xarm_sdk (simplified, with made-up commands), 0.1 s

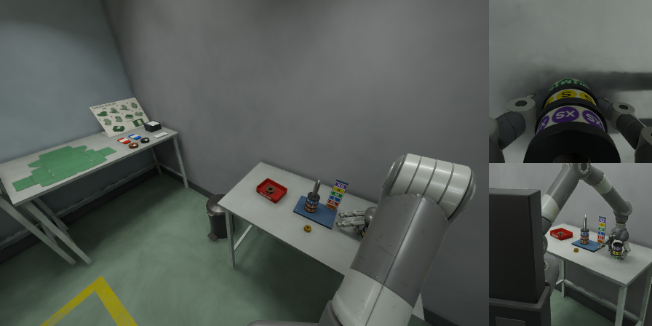R 499 -383 824, 1 1 -100, 60 80 2, 50, tips 0 -39 176, 30 121 161, 0 35 178, -30 125 157. Base. Camera 28 160 1544, 82 4 -57, 4 -100 0
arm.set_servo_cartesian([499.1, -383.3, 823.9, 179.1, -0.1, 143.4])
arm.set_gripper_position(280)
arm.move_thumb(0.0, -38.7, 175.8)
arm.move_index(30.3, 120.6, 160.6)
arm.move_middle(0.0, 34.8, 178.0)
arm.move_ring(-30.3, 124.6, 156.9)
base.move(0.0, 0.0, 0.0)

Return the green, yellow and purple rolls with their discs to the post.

arm.set_servo_cartesian([499.2, -383.3, 826.8, 179.0, -0.2, 143.4])
arm.set_gripper_position(198)
arm.move_thumb(0.0, -33.7, 174.8)
arm.move_index(30.3, 124.3, 157.2)
arm.move_middle(0.0, 27.8, 176.0)
arm.move_ring(-30.3, 122.6, 158.9)
